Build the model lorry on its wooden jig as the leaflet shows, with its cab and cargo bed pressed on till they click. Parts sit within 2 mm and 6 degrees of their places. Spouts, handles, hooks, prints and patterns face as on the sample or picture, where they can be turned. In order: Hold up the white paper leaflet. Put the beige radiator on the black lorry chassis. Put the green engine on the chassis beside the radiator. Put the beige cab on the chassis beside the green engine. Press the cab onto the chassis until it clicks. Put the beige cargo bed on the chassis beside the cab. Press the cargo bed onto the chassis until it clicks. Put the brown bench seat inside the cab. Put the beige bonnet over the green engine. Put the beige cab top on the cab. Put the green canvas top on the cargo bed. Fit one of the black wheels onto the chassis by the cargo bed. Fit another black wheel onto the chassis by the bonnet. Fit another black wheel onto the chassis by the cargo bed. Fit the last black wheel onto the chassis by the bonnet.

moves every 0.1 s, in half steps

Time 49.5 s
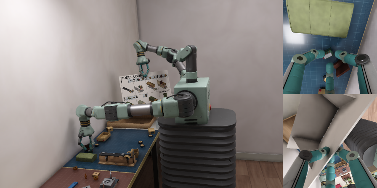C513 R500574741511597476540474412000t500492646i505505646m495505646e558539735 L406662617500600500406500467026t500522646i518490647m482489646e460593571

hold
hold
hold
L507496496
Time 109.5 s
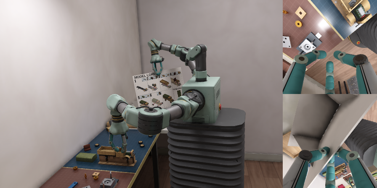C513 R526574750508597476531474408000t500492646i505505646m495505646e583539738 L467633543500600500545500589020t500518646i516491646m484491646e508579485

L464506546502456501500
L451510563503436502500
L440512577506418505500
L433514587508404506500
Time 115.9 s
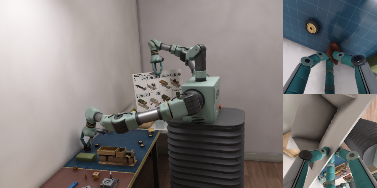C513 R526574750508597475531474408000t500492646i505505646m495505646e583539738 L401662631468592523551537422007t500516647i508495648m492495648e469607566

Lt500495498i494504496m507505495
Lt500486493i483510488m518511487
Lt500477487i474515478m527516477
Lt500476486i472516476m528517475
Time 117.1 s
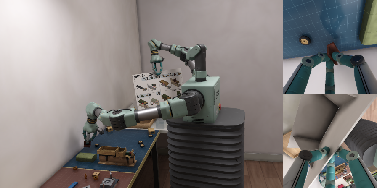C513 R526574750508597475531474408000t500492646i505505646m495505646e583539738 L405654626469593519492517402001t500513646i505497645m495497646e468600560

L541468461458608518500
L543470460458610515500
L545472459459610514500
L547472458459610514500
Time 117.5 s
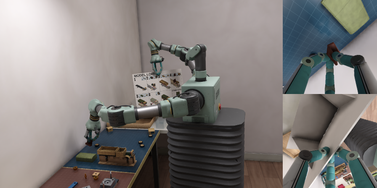C513 R526574750508597475531474408000t500492646i505505646m495505646e583539738 L411650620471594515437493423001t500513646i505497645m495497646e467593553

L549472457460610512500
L550474458460610512500
L549474457461612511500
L550474458461612511500
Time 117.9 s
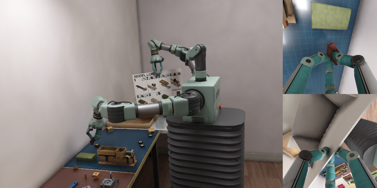C513 R526574750508597475531474408000t500492646i505505646m495505646e583539738 L418647615472595512408478467001t500513646i505497645m495497646e468586545

L550474458461612508500
L552476456462612506500
L552478456462612506500
L551478454464612505500
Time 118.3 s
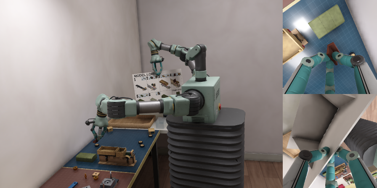C513 R526574750508597475531474408000t500492646i505505646m495505646e583539738 L427643608474596508411473538001t500513646i505497645m495497646e470579539

L552478456464612505500
L552480456465612503500
L552480456466614501500
L550482455466614501500e518456471
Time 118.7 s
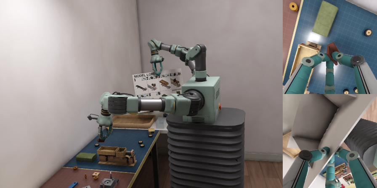C513 R526574750508597475531474408000t500492646i505505646m495505646e583539738 L433640602476597504444482581001t500513646i505497645m495497646e472572533

L552482456466614499500
L552484456466614499500
L552484456467614497500
L550486458468614495500
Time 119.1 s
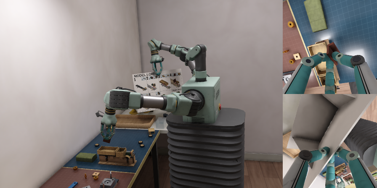C513 R526574750508597475531474408000t500492646i505505646m495505646e583539737 L442638595478598500510502599001t500513646i505497645m495497646e475565529

L549486457469614494500
L547488458469614494500
L546490460469614494500
L547492463471614492500
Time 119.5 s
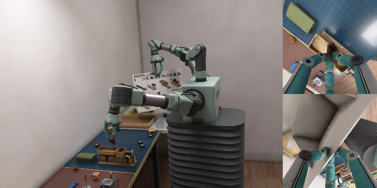C513 R526574750508597475531474408000t500492646i505505646m495505646e583539737 L450636588480598497566516573001t500513646i505497645m495497646e478561524

L544494463469614491500
L543496465470614490500
L539500467473610489500
L533504470476604489500e507496491
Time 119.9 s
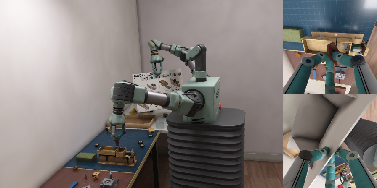C513 R526574750508597475531474408000t500492646i505505646m495505646e583539737 L456636583482598493596519519001t500513646i505497645m495497646e481556522

L526508477479590488500e502502494
L519510482482574491500
L513514487488554493500
L506516492491536495500e492514504
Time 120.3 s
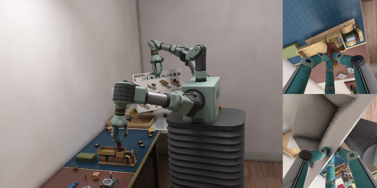C513 R526574750508597475531474408000t500492646i505505646m495505646e583539737 L459638581483598491597514479001t500513646i505497645m495497646e482557521

L504514495e492514504
hold
L502502497
hold
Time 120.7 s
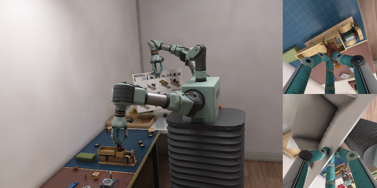C513 R526574750508597476531474408000t500492646i505505646m495505646e583539737 L459640580484598490595513473001t500513646i505497645m495497646e481558521

hold
L498498499500502497500
L497500500498502496500
L496500499
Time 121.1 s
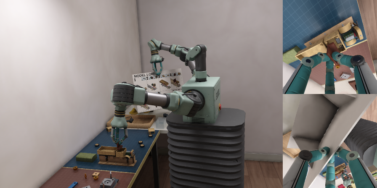C513 R526574750508597476531474408000t500492646i505505646m495505646e583539737 L459640581485598489595512473001t500513646i505497645m495497646e481558521

L498502499498500496500
L500508497
L501516498
L501520498
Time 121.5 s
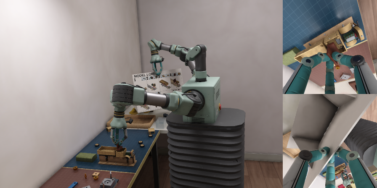C513 R526574750508597476531474408000t500492646i505505646m495505646e583539737 L458642581486598489596510473001t500513646i505497645m495497646e480559522

L500522497
L500520497
L497520498
L498518499
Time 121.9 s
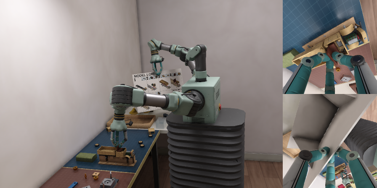C513 R526574750508597476531474408000t500492646i505505646m495505646e583539737 L458645581486598489596510473001t500513646i505497645m495497646e479561523

L498518499
L501516498
L502516497
L502514497
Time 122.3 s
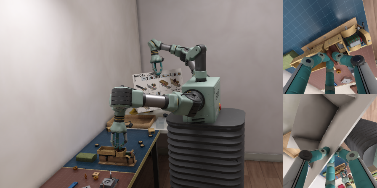C513 R526574750508597476531474408000t500492646i505505646m495505646e583539737 L458648581486598489596510473001t500513646i505497645m495497646e478562523

L502514497
L501510496t500477486
L501508496i474515477
L501506496
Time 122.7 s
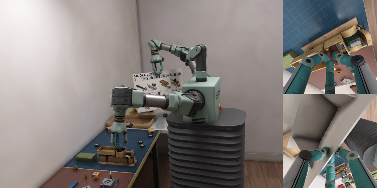C513 R526574750508597475531474408000t500492646i505505646m495505646e583539737 L458648581486598489596511473001t500513646i505497645m495497646e478563523

hold
hold
hold
L502510497
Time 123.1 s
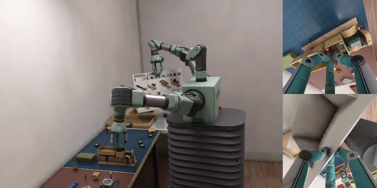C513 R526574750508597475531474408000t500492646i505505646m495505646e583539737 L458648581486598489596510473001t500513646i505497645m495497646e478563523

L502512497
L502514497
L501516496
hold
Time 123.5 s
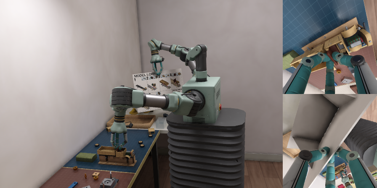C513 R526574750508597475531474408000t500492646i505505646m495505646e583539737 L458648581486598489596511473001t500513646i505497645m495497646e478563524

hold
L501508496
L502502494
L504500495
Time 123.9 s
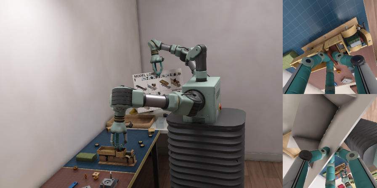C513 R526574750508597475531474408000t500492646i505505646m495505646e582539737 L458648581486598489596511473001t500513646i505497645m495497645e478563524

hold
L502500497
hold
hold
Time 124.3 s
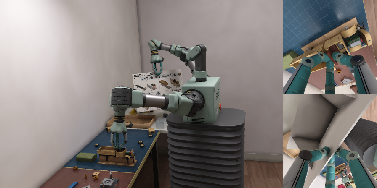C513 R526574750508597476531474408000t500492646i505505646m495505646e583539737 L458648581486598489596510473001t500513646i505497645m495497646e478562523

hold
Lt500495497i490506493m512507491
Lt500508500i507496502m493496501
Lt500511499
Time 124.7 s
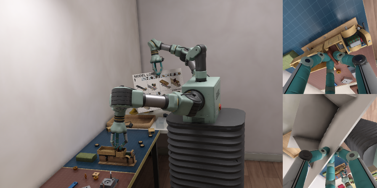C513 R526574750508597476531474408000t500492646i505505646m495505646e583539737 L458648581486598489596510473006t500518646i506497645m492496646e478562523

Lt500510499m495496501
Lt500502500i510494504
Lt500495500i512493504m497497501
Lt500493501i513493505m498498501
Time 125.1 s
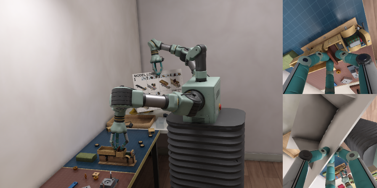C513 R526574750508597476531474408000t500492646i505505646m495505646e583539737 L458648581486598489596510473014t500521645i509495645m488493647e478563523

Li515492506m499500501
Li515492506m500501500
Lt500499500m501502500
Lm501502499
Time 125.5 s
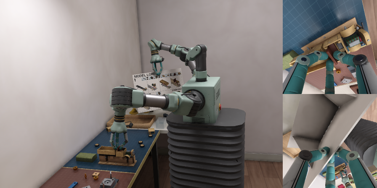C513 R526574750508597476531474408000t500492646i505505646m495505646e583539737 L458647581486598489596510473013t500518646i512494645m488493647e478562523

Li512494505m501502499
Li510494505
Li508495504
Li506495504m500499501
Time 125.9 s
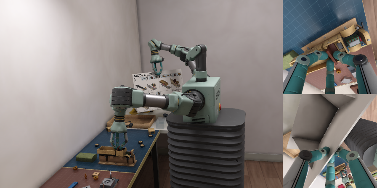C513 R526574750508597475531474408000t500492646i505505646m495505646e583539737 L458647581486598489596510473012t500517646i512494645m489495646e478562523

L501500496i504495504
L502494497i503496504
L502486497
L501480498i505496504
